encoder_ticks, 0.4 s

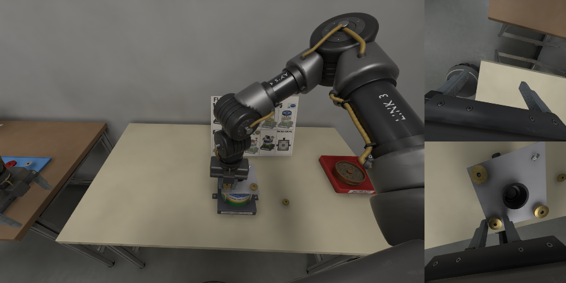R joints 110 17 -120 124 -60 3 -149, 419 -142 1015, 0 0 -100, -32 -95 0, 33. L joints 108 57 -122 96 -73 8 21, 501 470 1012, 0 0 -100, 96 -28 0, 110. Torso joints 820. Base. Camera 130 -19 1520, 70 -17 -69, -24 -97 0
3296,2245,683,3461,1364,2081,357,33,3282,2693,658,3137,1223,2140,2287,110,820,0,0,2048

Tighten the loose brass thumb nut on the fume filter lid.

3296,2244,682,3460,1365,2082,192,13,3281,2693,658,3136,1223,2140,2287,110,820,0,0,2048
